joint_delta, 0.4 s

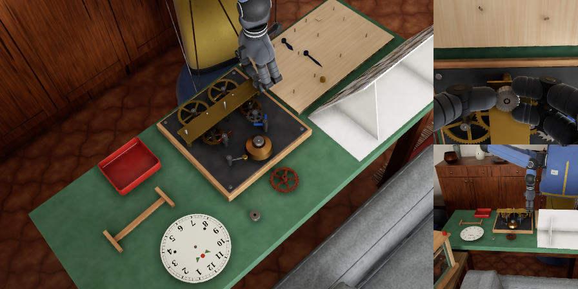R joints 119 36 -112 124 -74 16 164, 621 -143 912, 0 0 -100, 98 21 0, 14, tips 0 -21 159, 15 15 159, -15 17 160. Torso joints 552. Camera 1396 -490 1929, -52 13 -84, 39 91 -10

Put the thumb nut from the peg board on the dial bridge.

R512495480499518504490499t500499500i500501500m500501500 T501
